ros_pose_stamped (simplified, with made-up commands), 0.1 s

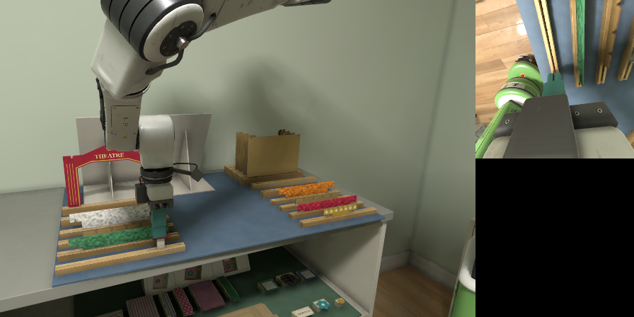R 548 197 63, 0 0 -100, 88 -47 0, 2. Base. Camera -15 637 427, 59 -76 -26, -78 -62 3
pose: {position: {x: 0.5483, y: 0.1973, z: 0.0632}, orientation: {x: -0.856, y: -0.517, z: -0.002, w: 0.001}}
gripper: {position: 0.0016}
base: {forward: 0.0000, left: 0.0000, turn_left: 0.000}

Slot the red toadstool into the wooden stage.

pose: {position: {x: 0.5484, y: 0.1974, z: 0.0739}, orientation: {x: -0.856, y: -0.516, z: -0.001, w: 0.002}}
gripper: {position: 0.0000}
base: {forward: -0.0002, left: 0.0001, turn_left: 0.000}
